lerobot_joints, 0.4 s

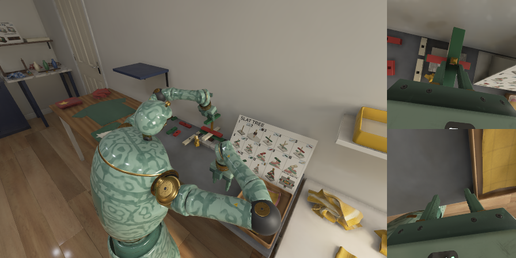R joints 140 65 -105 139 -107 108 -155, 393 -247 102, 0 0 -100, 21 -98 0, 59. L joints 134 25 -94 90 121 -109 111, 645 116 211, 45 9 -89, 21 -98 0, 27. Torso joints 139. Base. Camera -44 -625 789, 50 67 -55, 80 -60 -1
{"right_j1.pos": 139.7, "right_j2.pos": 65.3, "right_j3.pos": -105.0, "right_j4.pos": 139.2, "right_j5.pos": -106.7, "right_j6.pos": 107.9, "right_j7.pos": -154.6, "right_grip.pos": 54, "left_j1.pos": 134.2, "left_j2.pos": 24.7, "left_j3.pos": -94.5, "left_j4.pos": 89.9, "left_j5.pos": 120.9, "left_j6.pos": -108.8, "left_j7.pos": 111.2, "left_grip.pos": 25, "t1.pos": 138.9, "forward.pos": 0.0, "left.pos": 0.0, "turn_left.pos": 0.0}

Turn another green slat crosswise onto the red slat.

{"right_j1.pos": 139.7, "right_j2.pos": 65.3, "right_j3.pos": -105.0, "right_j4.pos": 139.2, "right_j5.pos": -106.7, "right_j6.pos": 107.9, "right_j7.pos": -154.6, "right_grip.pos": 54, "left_j1.pos": 131.3, "left_j2.pos": 25.6, "left_j3.pos": -95.3, "left_j4.pos": 92.9, "left_j5.pos": 117.0, "left_j6.pos": -106.2, "left_j7.pos": 112.4, "left_grip.pos": 20, "t1.pos": 138.9, "forward.pos": 0.0, "left.pos": 0.0, "turn_left.pos": 0.0}
